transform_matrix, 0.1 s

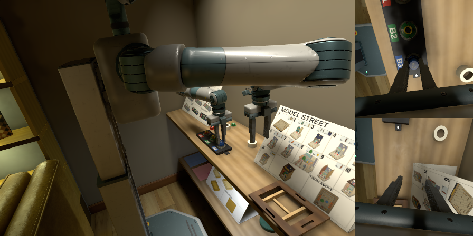R 538 -138 158, 0 0 -100, 100 0 0, 61. L 451 72 52, 0 0 -100, 100 6 0, 26. Base. Camera 21 -786 652, 21 89 -41, 95 -29 -14
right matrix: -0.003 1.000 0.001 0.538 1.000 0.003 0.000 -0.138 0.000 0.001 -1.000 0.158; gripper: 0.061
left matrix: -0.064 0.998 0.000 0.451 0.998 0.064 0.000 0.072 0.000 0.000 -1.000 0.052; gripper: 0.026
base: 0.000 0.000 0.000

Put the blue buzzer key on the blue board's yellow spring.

right matrix: -0.003 1.000 0.001 0.538 1.000 0.003 -0.001 -0.138 -0.001 0.001 -1.000 0.158
left matrix: -0.064 0.998 0.001 0.452 0.998 0.064 0.000 0.072 0.000 0.001 -1.000 0.053; gripper: 0.041
